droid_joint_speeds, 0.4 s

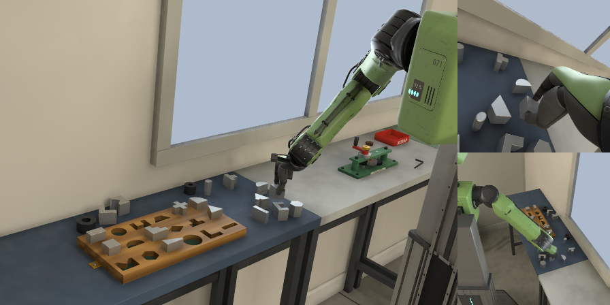R joints -51 50 109 -82 140, 115 -511 61, 1 -14 -99, -27 -95 13, 11, tips 15 29 124, 15 65 125, 6 44 64, -10 42 57. Torso joints 896. Camera 940 860 786, -40 -84 -37, -92 38 12

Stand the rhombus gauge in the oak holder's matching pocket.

[0.03, 0.28, 0.35, -0.19, -0.18, 1.00, 0.000, 0.000, 0.000, 0.000, 0.000, 0.000, 0.000, 0.003, -0.002, 0.000, 0.003, -0.003, 0.000]
